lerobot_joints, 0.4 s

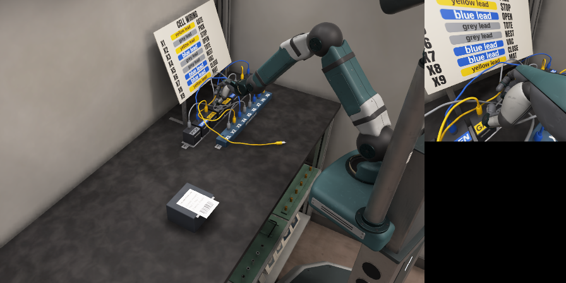R joints -1 37 105 -18 54, 729 53 132, 44 50 -75, 78 -63 5, 19, tips 17 24 107, 17 72 108, 6 44 78. Torso joints 659. Base. Camera -303 957 1027, 59 -51 -63, -66 -76 0
{"j1.pos": -1.4, "j2.pos": 37.4, "j3.pos": 104.8, "j4.pos": -17.5, "j5.pos": 53.9, "grip.pos": 20, "thumb_x.pos": 16.8, "thumb_y.pos": 24.2, "thumb_z.pos": 106.7, "index_x.pos": 16.6, "index_y.pos": 72.0, "index_z.pos": 107.8, "middle_x.pos": 6.2, "middle_y.pos": 44.5, "middle_z.pos": 77.6, "t1.pos": 659.3, "forward.pos": 0.0, "left.pos": 0.0, "turn_left.pos": 0.0}

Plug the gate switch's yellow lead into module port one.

{"j1.pos": 0.9, "j2.pos": 26.2, "j3.pos": 105.4, "j4.pos": 3.0, "j5.pos": 35.3, "grip.pos": 18, "thumb_x.pos": 16.8, "thumb_y.pos": 24.3, "thumb_z.pos": 106.7, "index_x.pos": 16.6, "index_y.pos": 69.0, "index_z.pos": 107.8, "middle_x.pos": 6.3, "middle_y.pos": 43.5, "middle_z.pos": 74.6, "t1.pos": 659.2, "forward.pos": 0.1, "left.pos": 0.0, "turn_left.pos": 0.0}
